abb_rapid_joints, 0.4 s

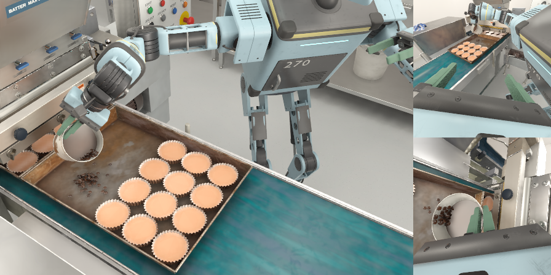R joints 10 91 32 76 -135 92 -5, 377 -829 205, -2 -70 -72, -25 -69 68, 7. L joints 85 23 -15 126 -76 87 -23, 370 59 332, -6 -93 -36, -93 18 -31, 110. Torso joints 392. Camera 1186 -653 890, -71 18 -68, 23 97 2
T_ROB_R: MoveAbsJ [9.7,91.2,31.8,76.2,-135.3,91.8,-4.6], vmax, fine, tool0;
T_ROB_R: g_MoveTo 6.8;
T_ROB_L: MoveAbsJ [85.3,23.4,-14.8,126.0,-75.6,86.5,-23.0], vmax, fine, tool0;
T_ROB_L: g_MoveTo 110.0;
Set_torso [392.3];

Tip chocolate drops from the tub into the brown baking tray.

T_ROB_R: MoveAbsJ [14.7,87.5,36.0,78.8,-128.1,91.6,-1.0], vmax, fine, tool0;
T_ROB_R: g_MoveTo 0.0;
